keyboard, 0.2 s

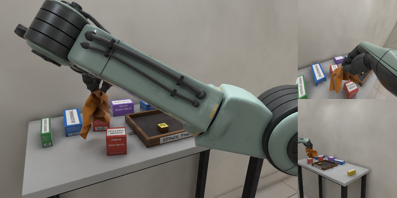R -127 165 525, -23 84 49, 51 -32 80, 0, tips 21 49 149, 33 61 151, 9 63 151, -14 52 67. Camera 339, 0 35 94, 100 -1 0

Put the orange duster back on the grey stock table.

> a31 f14 s25 e4 j5
